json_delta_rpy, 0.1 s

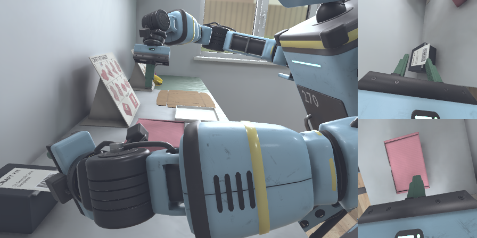R 605 -106 205, 4 41 -91, 100 -5 3, 0. L 702 349 129, 60 -74 -29, -41 2 -91, 44. Base. Camera 530 777 343, -3 -96 -27, -100 1 6

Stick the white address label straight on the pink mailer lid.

{"right": {"position": {"x": -0.1, "y": -0.2, "z": 0.9}}, "left": {"position": {"x": 1.3, "y": -0.7, "z": -8.6}, "rotation": {"roll": -0.1, "pitch": 0.0, "yaw": -0.3}}}
